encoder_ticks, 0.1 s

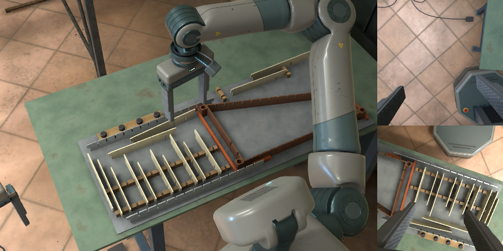R joints 126 37 -95 109 -57 96 -106, 495 -161 311, 0 0 -100, 3 100 0, 88. L joints 129 61 -109 112 -67 97 -130, 505 364 238, 0 0 -100, 0 -100 0, 128. Torso joints 630. Base. Camera -139 324 1257, 49 -38 -79, -61 -79 0
3484,2467,964,3287,1395,3145,847,88,3512,2737,804,3320,1280,3151,563,128,630,0,0,2048

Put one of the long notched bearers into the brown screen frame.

3481,2461,942,3317,1388,3107,968,48,3512,2737,804,3320,1280,3151,564,128,630,0,0,2048
